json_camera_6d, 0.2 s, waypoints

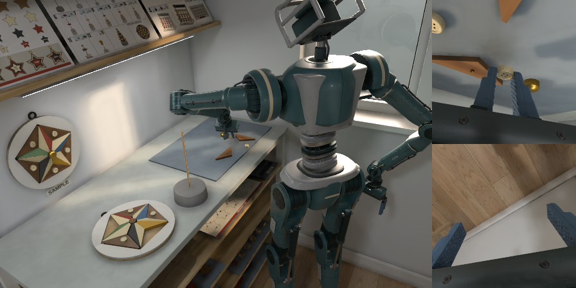R 722 291 1568, 6 88 48, -60 -35 72, 110. L 76 -44 1710, 23 48 85, -95 -8 30, 21. Base. Camera 1700, -8 -87 -48
{"right": {"position": [0.722, 0.291, 1.568], "rotation": [-0.795, 0.332, -0.508, -0.604, -0.351, 0.716], "gripper": 0.110}, "left": {"position": [0.076, -0.044, 1.710], "rotation": [-0.210, 0.875, -0.437, -0.949, -0.076, 0.305], "gripper": 0.021}, "base": [0.000, 0.000, 0.000]}

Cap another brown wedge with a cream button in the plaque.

{"right": {"position": [0.722, 0.292, 1.569], "rotation": [-0.795, 0.331, -0.509, -0.604, -0.351, 0.716], "gripper": 0.110}, "left": {"position": [0.119, -0.063, 1.724], "rotation": [-0.238, 0.872, -0.428, -0.938, -0.093, 0.333], "gripper": 0.000}, "base": [0.000, 0.000, 0.000]}
